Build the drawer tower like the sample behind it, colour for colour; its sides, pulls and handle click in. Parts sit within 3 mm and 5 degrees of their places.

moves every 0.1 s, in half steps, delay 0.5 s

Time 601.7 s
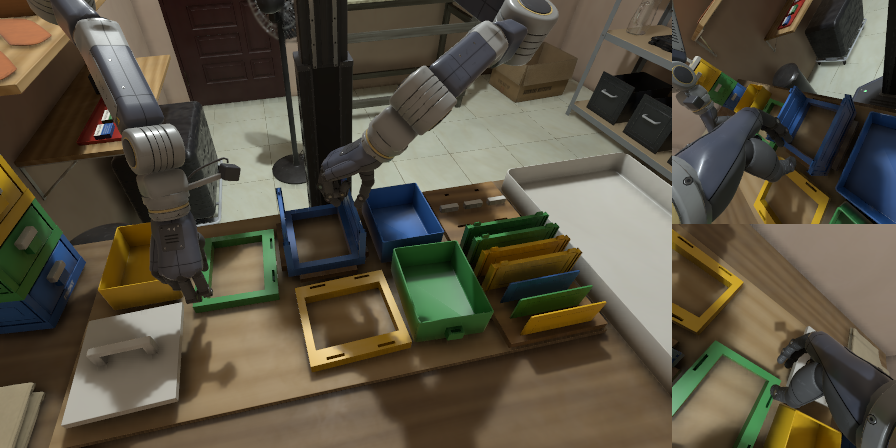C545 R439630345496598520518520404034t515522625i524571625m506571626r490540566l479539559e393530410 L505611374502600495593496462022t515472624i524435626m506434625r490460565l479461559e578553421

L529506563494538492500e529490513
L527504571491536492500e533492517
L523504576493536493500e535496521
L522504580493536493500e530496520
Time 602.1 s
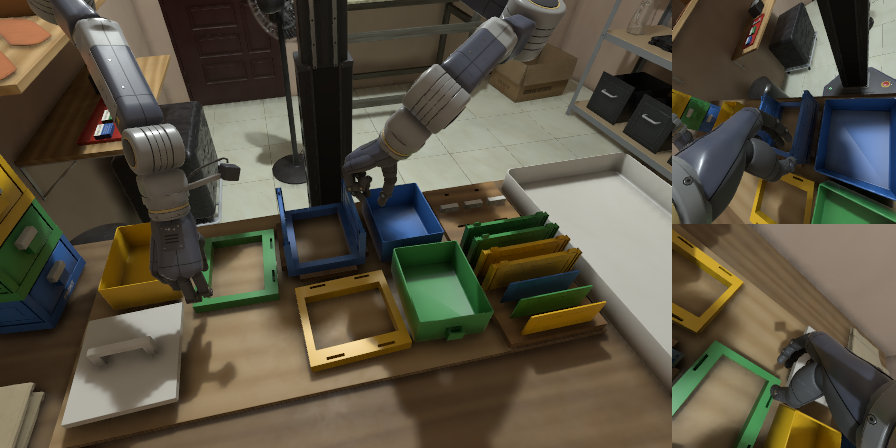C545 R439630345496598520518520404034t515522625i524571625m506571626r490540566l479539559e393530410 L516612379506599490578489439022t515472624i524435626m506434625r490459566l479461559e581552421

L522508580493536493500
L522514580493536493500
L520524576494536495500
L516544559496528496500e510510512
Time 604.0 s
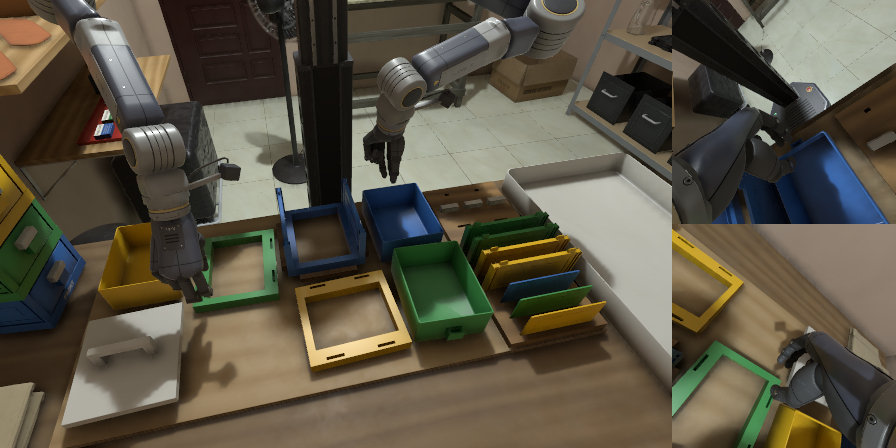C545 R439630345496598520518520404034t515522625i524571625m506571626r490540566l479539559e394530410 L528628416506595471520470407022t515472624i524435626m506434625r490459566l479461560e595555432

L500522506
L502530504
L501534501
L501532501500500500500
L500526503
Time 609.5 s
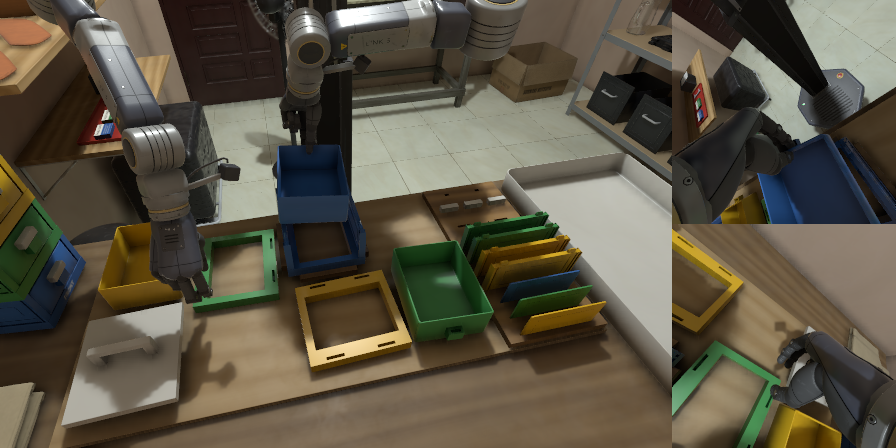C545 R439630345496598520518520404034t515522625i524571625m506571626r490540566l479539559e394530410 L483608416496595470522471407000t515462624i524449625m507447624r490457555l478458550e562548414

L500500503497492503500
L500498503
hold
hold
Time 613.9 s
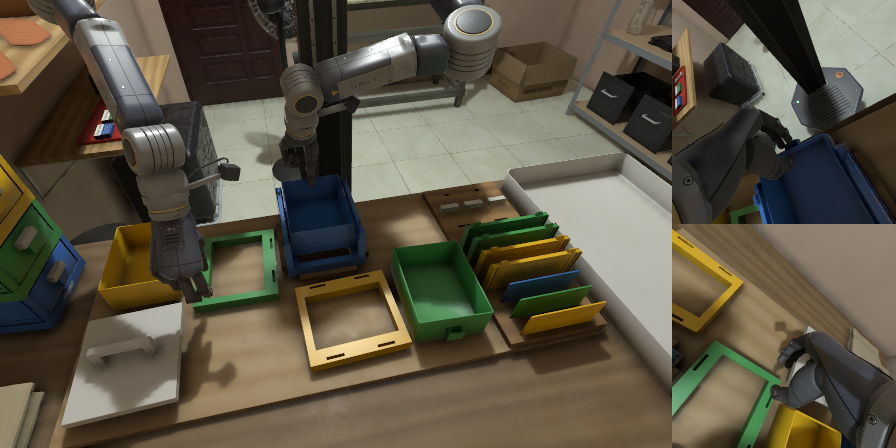C545 R439630345496598520518520404034t515522625i524571625m506571626r490540566l479539559e394530410 L481629416505595471528470409016t515469624i524437625m506438625r490459563l479461558e556557416

L550456473503462506500
L557486465505456507500
L558498464505454507500
L558502467504454504500
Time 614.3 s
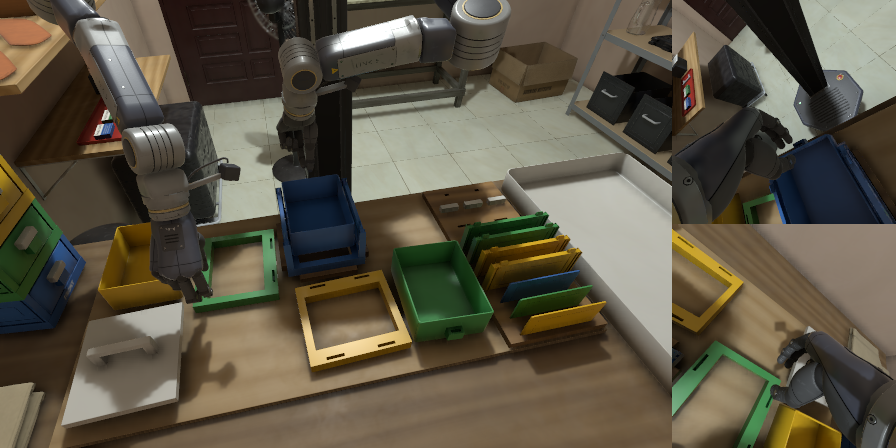C545 R439630345496598520518520404034t515522625i524571625m506571626r490540566l479539559e394530410 L482617415506595471529470409016t515469624i524437625m506438625r490459565l478461559e558551414

L557504468504454504500e561506532
L557504465503456506500e556504533
L558502464503456506500e555510537
L560502465503454506500e551512539
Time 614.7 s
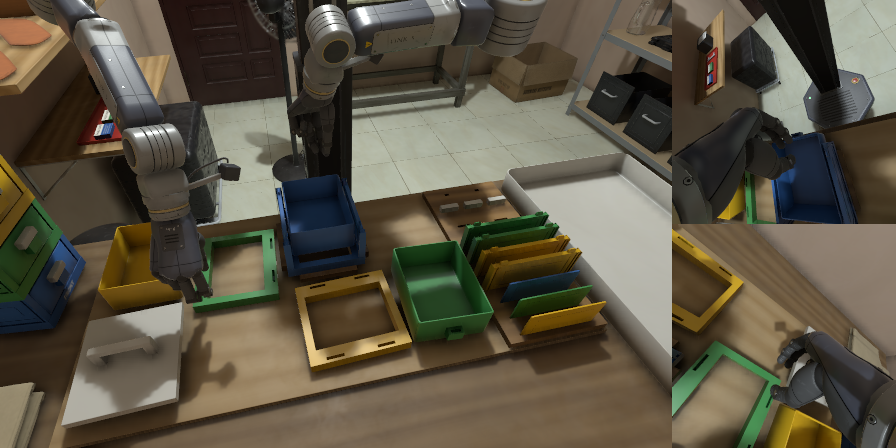C545 R439630345496598520518520404034t515522625i524571625m506571626r490540566l479539559e394530410 L492606409509596475554474420016t515469624i524437625m506438625r490460566l478461559e572548417

L558502467503454506500e548510539
L558502467503454506500e543510539
L558502467502454507500e538512541
L557502465500456506500e537506540
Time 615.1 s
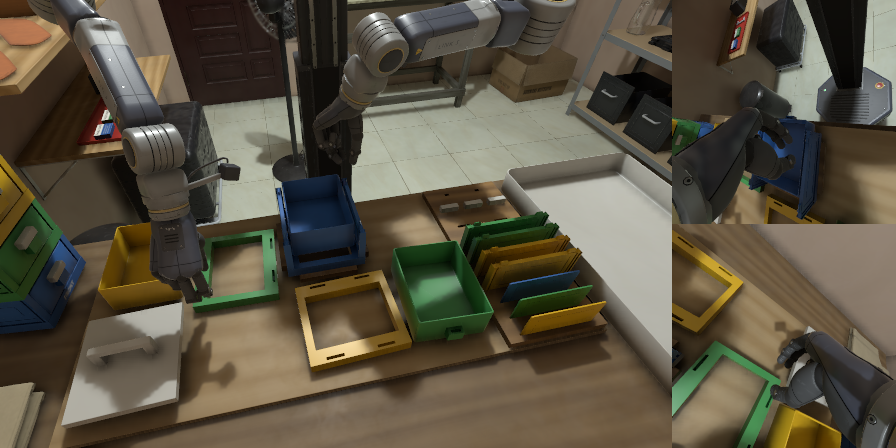C545 R439630345496598520518520404034t515522625i524571625m506571626r490540566l479539559e394530410 L504607402513598482579479442016t515469624i524437625m506438625r490460566l478461559e586550424

L558502467500456506500
L560502465500454506500
L558502467499454507500
L558502467497456506500
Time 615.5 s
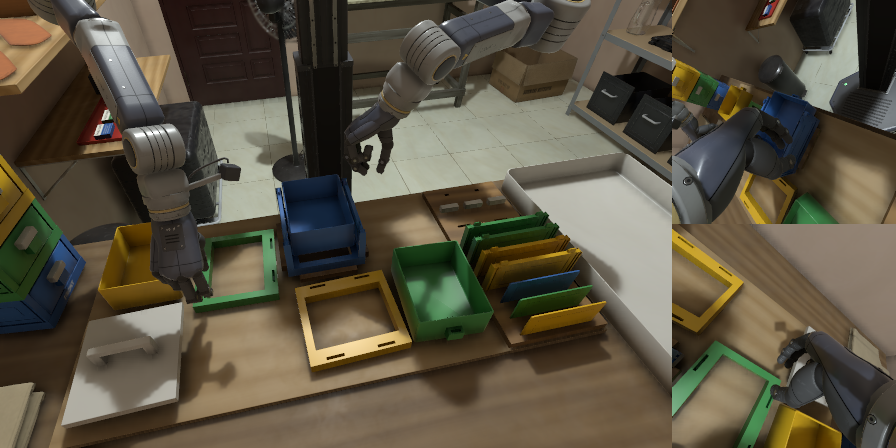C545 R439630345496598520518520404034t515522625i524571625m506571626r490540566l479539559e393530410 L517607394513599490595484472016t515469624i524437625m506438625r490460566l478461559e597553433

L558502467497456506500e521504533
L558502467497454506500e518502530
L558502467496454504500e515506531
L557502468496454504500e512506528
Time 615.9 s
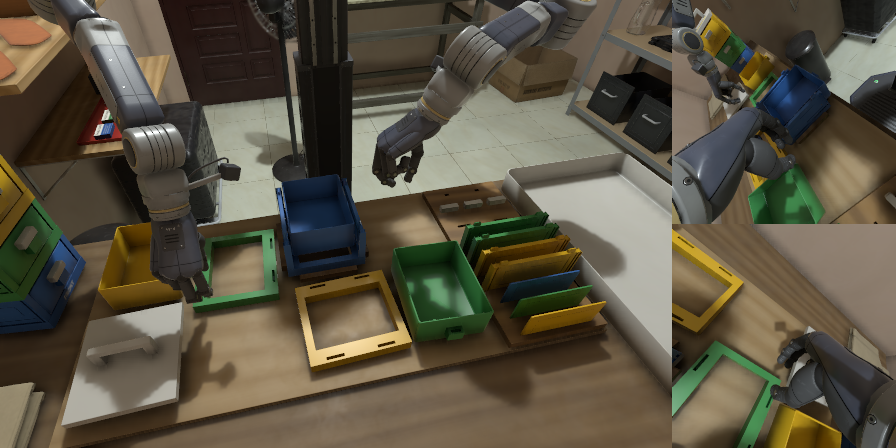C545 R439630345496598520518520404034t515522625i524571625m506571626r490540566l479539559e394530410 L529608386511599495599489506016t515469624i524437625m506438625r490460566l478461559e604555442

L558502467495456506500e511504524
L558502467493456505500
L557502468493454505500
L554502468493454505500
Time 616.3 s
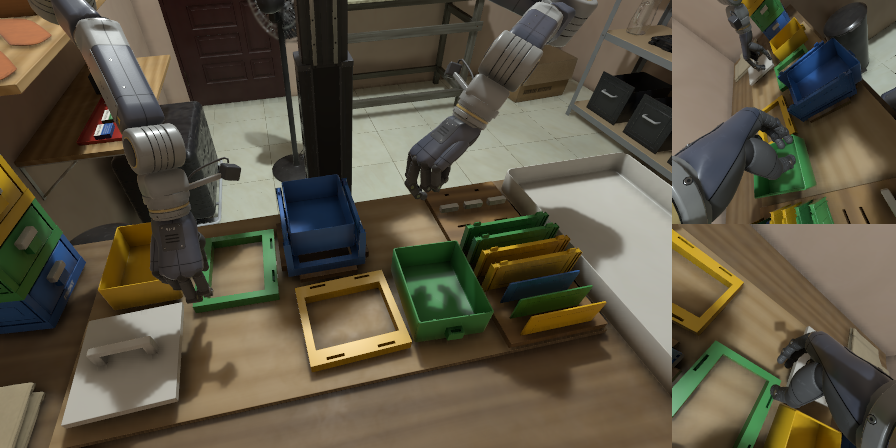C545 R439630345496598520518520404034t515522625i524571625m506571626r490540566l479539559e394530410 L542609378508600497592494539016t515469624i524437625m506438625r490460566l478461559e609556450

L557502468493456505500
L557502468494456503500e502504507
L557502468494454503500e500502503
L555502467493454505500e496506499
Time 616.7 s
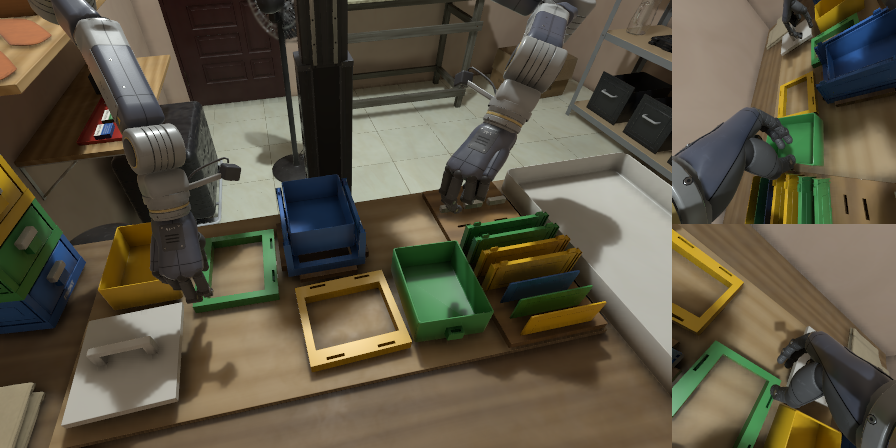C545 R439630345496598520518520404034t515522625i524571625m506571626r490540566l479539559e394530410 L555609371506600496573499568016t515469624i524437625m506438625r490460566l478461559e612557456

L555502467495456506500
L554502468495456506500
L555502470495454506500
L555516470494456503500
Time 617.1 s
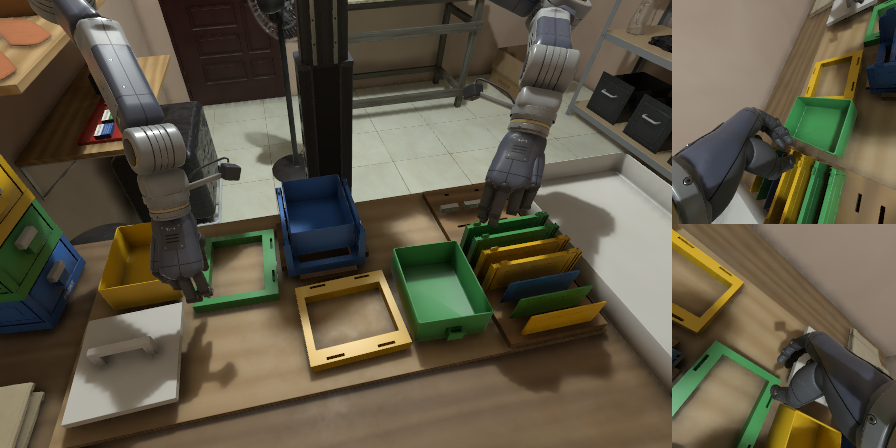C545 R439630345496598520518520404034t515522625i524571625m506571626r490540566l479539559e394530410 L567610363504600493546504589016t515469624i524437625m506438625r490460566l478461559e612559459

L553544470496458504500
L540564477496466504500e474532484
L522576488497480503500e475530488
L508570497
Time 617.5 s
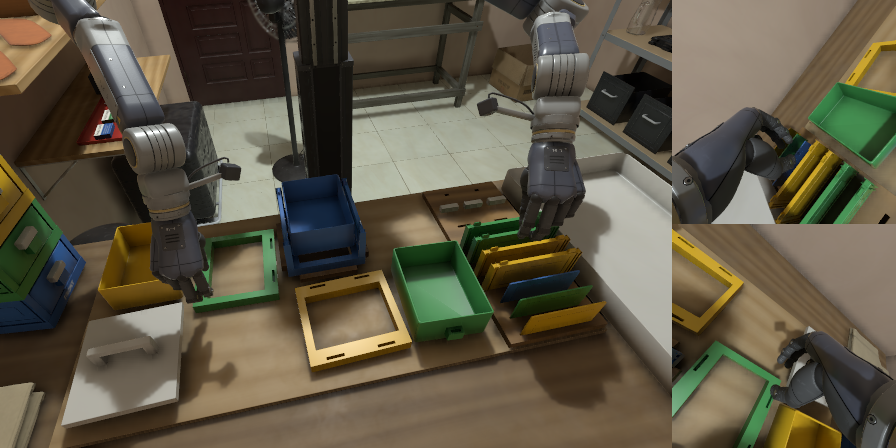C545 R439630345496598520518520404034t515522625i524571625m506571626r490540566l479539559e394530410 L579611356503599490514509599016t515469624i524437625m506438625r490460566l478461559e611561459

L501554501499498499500
L500538503
L499532504
L500522503
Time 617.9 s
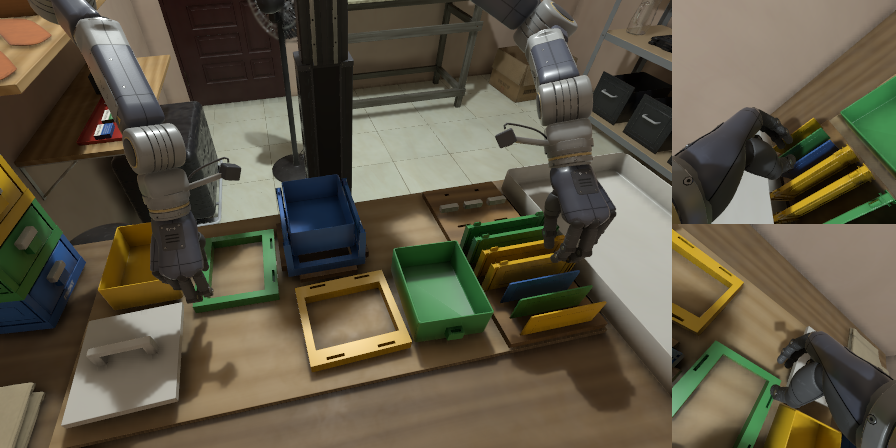C545 R439630345496598520518520404034t515522625i524571625m506571626r490540566l479539559e394530410 L590619349502599488483512598016t515469624i524437625m506438625r490460566l478461559e607567457

hold
L499500501
hold
hold
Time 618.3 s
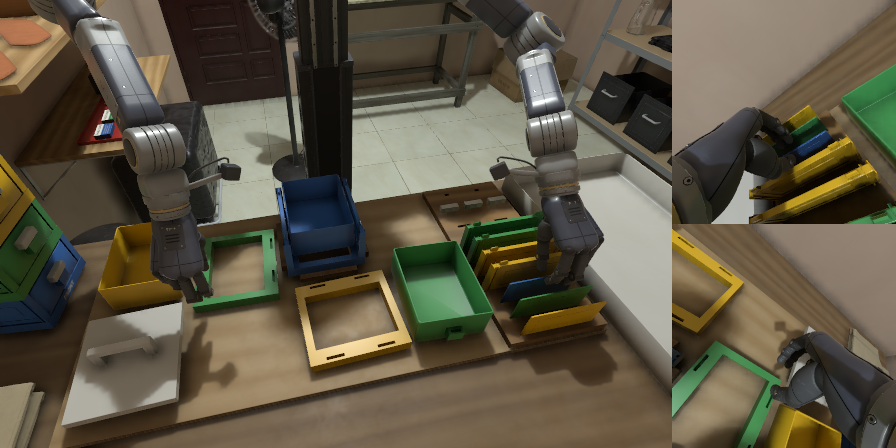C545 R439630345496598520518520404034t515522625i524571625m506571626r490540566l479539559e394530410 L591632348503599488479513597016t515469624i524437625m506438625r490460566l478461559e603572456

hold
Lt500496500i500504500m500505500
Lt500495500i500505500
Li500505500m500506500
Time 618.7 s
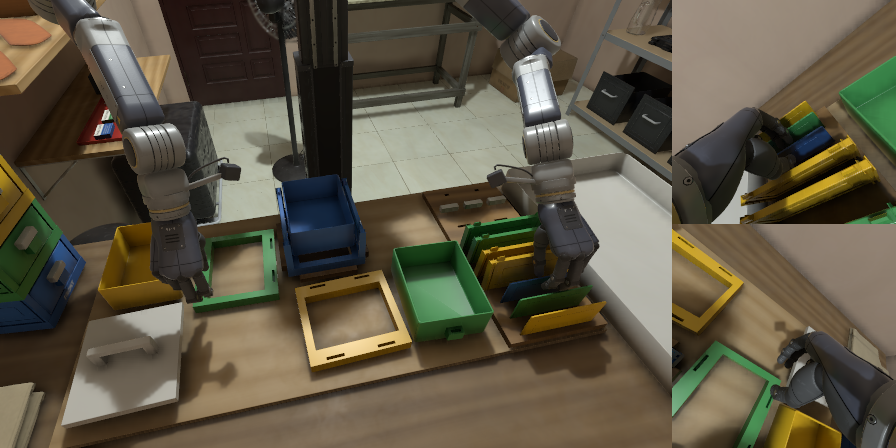C545 R439630345496598520518520404034t515522625i524571625m506571626r490540566l479539559e394530410 L591635348503599488479513597016t515469624i524437625m506438625r490460566l478461559e602574456

Lt500496500i500506500m500506500
Lt500496500i500506500m500506500
Lt500496500i500506500m500505500
L500496503t500499499i500501499m500502499
L500488503t500493497i499503498m499504497r500500499
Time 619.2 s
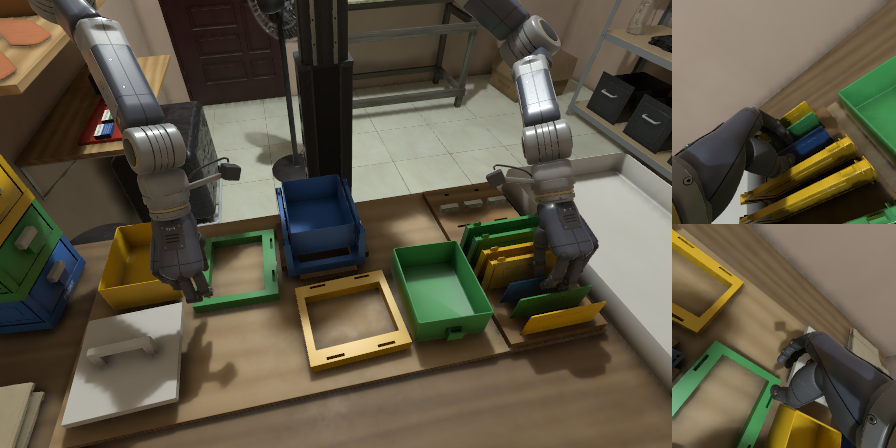C545 R439630345496598520518520404034t515522625i524571625m506571626r490540566l479539559e394530410 L591635348503599488479513597010t515466624i524440626m506442626r490460566l478461559e602574456

L501476501t501486495i498505497m499506496r500500497l501499497
L499458501t502483493i498507497m499508495e513480495
L496442502t502484494r500500497e517474494
L482426502r500500497l501499498e515472490
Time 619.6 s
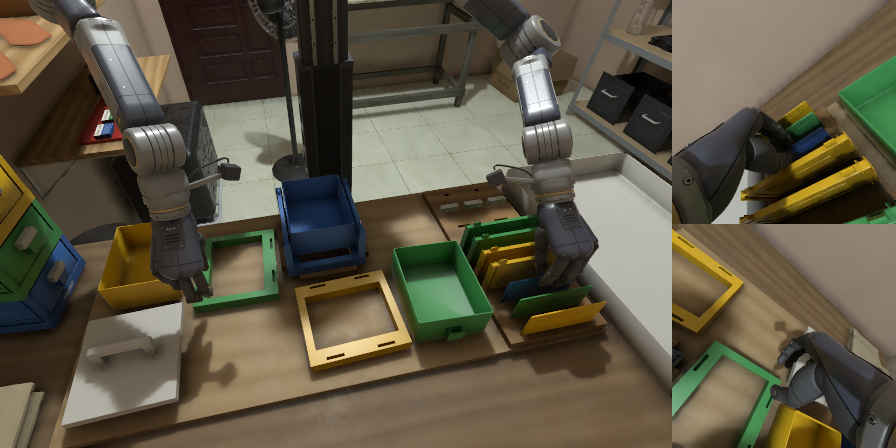C545 R439630345496598520518520404034t515522625i524571625m506571626r490540566l479539559e394530410 L591635348503599487479513597001t515463625i524447626m507447626r490460566l478461559e602574456

L463418499l500500498e511472483
L436426495r500500497l500500498e497478470
L415446495l500500498e486486460
L402462494r500499497l500499498e477490454
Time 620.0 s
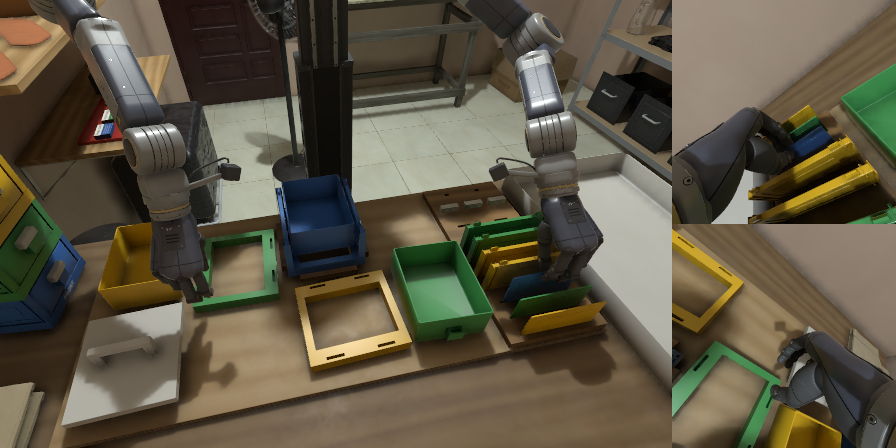C545 R439630345496598520518520404034t515522625i524571625m506571626r490540566l479539559e394530410 L591630348503599487479513597000t515461624i523447625m506448625r490460563l479460557e604572456

L398470495e470494450
L395472501r500499498l500499498e466496452
L398474507e463494452
L398474510e460494452
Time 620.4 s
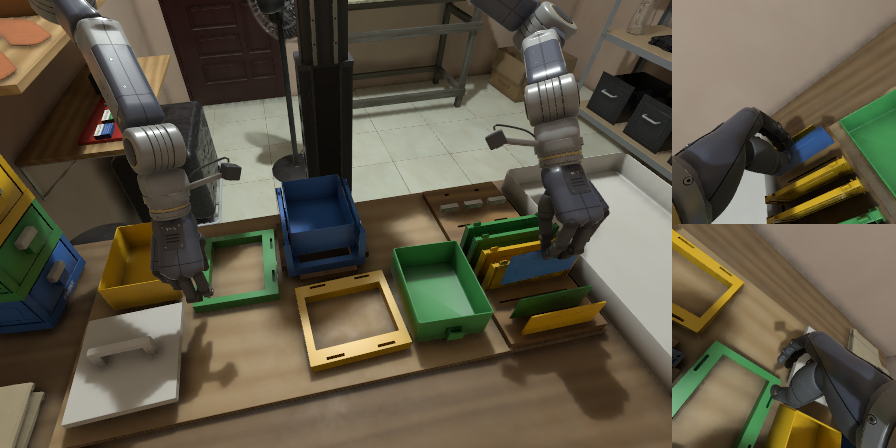C545 R439629345496598520518520404034t515522625i524571625m506571626r490540566l479539559e393530410 L583614347503599487479513597000t515461624i523447625m506448625r490460560l479460554e606566453

L399474515r500499499e457492452
L397472520e454490452
L400472522e449490452
L402474526e449490455
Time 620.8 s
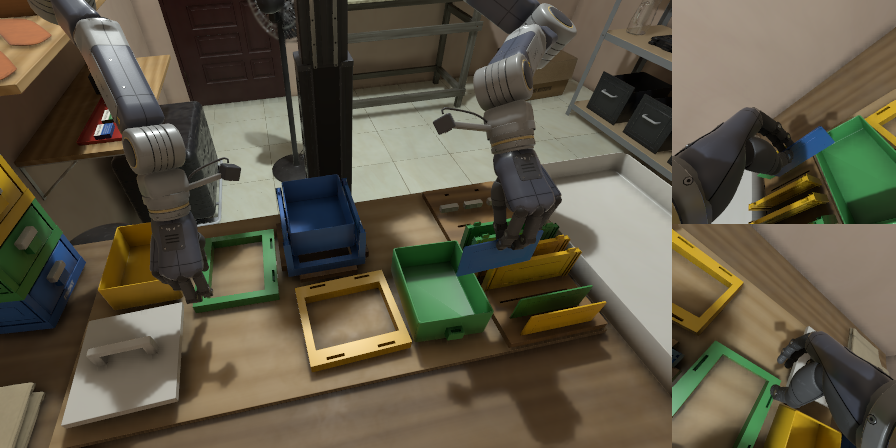C545 R439630345496598520518520404034t515522625i524571625m506571626r490540566l479539559e394530410 L562607346503599487479513597000t515461624i523447625m506448625r490459558l478459552e600565444

L405474532e446488458
L405472538e443488461
L405472540e438488464
L407476545e435490467
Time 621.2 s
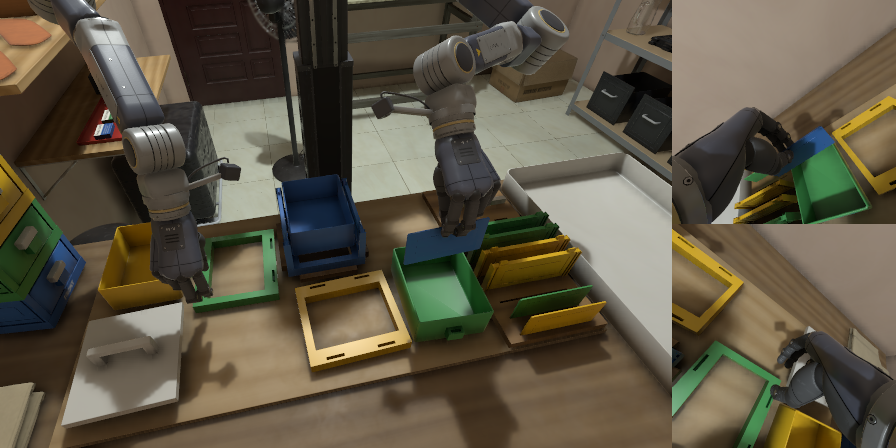C545 R439630345496598520518520404034t515522625i524571625m506571626r490540566l479539559e394530410 L539601349503599487479513597000t515461624i523447625m506448625r490458556l478459551e591563434

L410482547e434492471
L418506544501502501500e436502481
L431532539e445514492
L459552527e465522503
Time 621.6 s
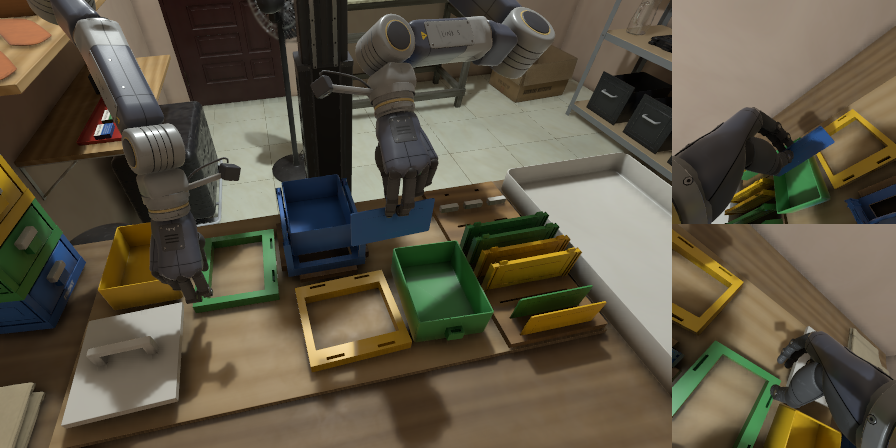C545 R439630345496598520518520404034t515522625i524571625m506571626r490540566l479539559e393530410 L518596355503599487479513597000t515461624i523447625m506448625r490458556l478459551e580561425

L485558513500500500500e485524508
L497546506
L502528504
L501514501
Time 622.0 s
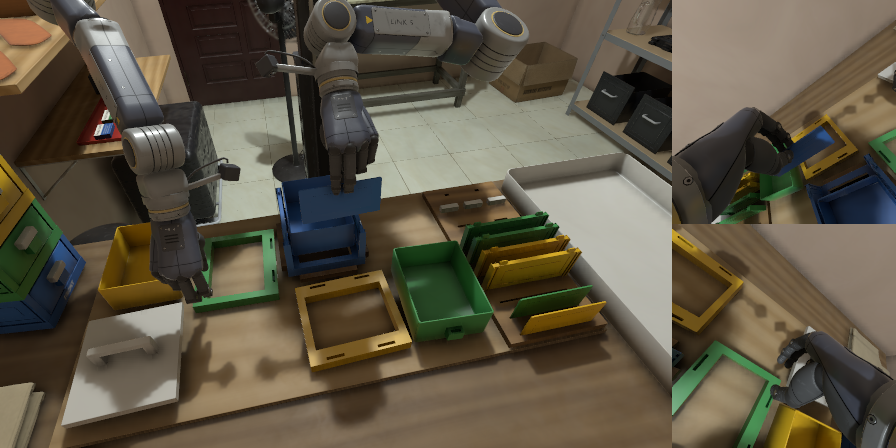C545 R439630345496598520518520404034t515522625i524571625m506571626r490540566l479539559e394530410 L500592363503599487479513597000t515461624i523447625m506448625r490458556l478459551e566560419

L501510501
hold
hold
L503498503
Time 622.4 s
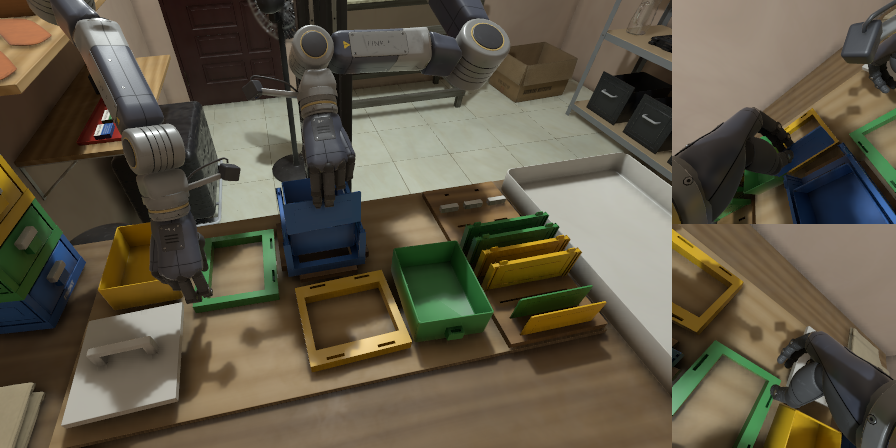C545 R439630345496598520518520404034t515522625i524571625m506571626r490540566l479539559e394530410 L492605367503599488480512597000t515461624i523447625m506448625r490458556l478459551e561565420

hold
hold
hold
L501498501503504500500
